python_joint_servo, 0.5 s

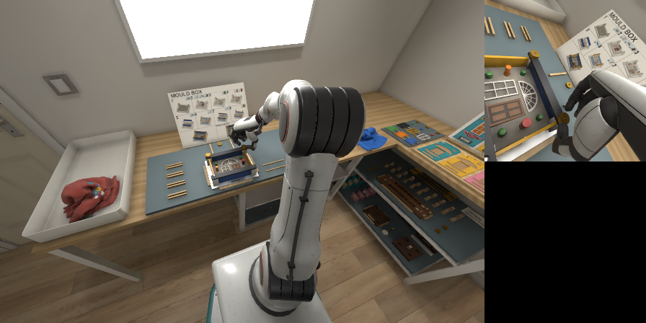R joints 22 15 106 29 55 -103, 617 -94 84, 0 -1 -100, 79 62 -1, 15, tips 24 40 154, 25 92 156, 9 62 105, -14 57 94, -30 56 85. Torso joints 403. Base. Camera 16 129 669, 64 -23 -74, -34 -94 0
arm.servo_j([0.387, 0.263, 1.851, 0.515, 0.968, -1.796])
arm.gripper.move(0.015)
arm.move_thumb(0.024, 0.040, 0.154)
arm.move_index(0.025, 0.092, 0.156)
arm.move_middle(0.009, 0.062, 0.105)
arm.move_ring(-0.014, 0.057, 0.094)
arm.move_little(-0.030, 0.056, 0.085)
torso.move(0.403)
base.move(0.000, 0.000, 0.000)

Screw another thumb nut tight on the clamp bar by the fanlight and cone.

arm.servo_j([0.361, 0.595, 1.365, 0.018, 1.799, -2.691])
arm.gripper.move(0.010)
arm.move_thumb(0.024, 0.046, 0.153)
arm.move_index(0.025, 0.088, 0.155)
arm.move_middle(0.009, 0.062, 0.102)
arm.move_ring(-0.014, 0.057, 0.092)
arm.move_little(-0.030, 0.056, 0.083)
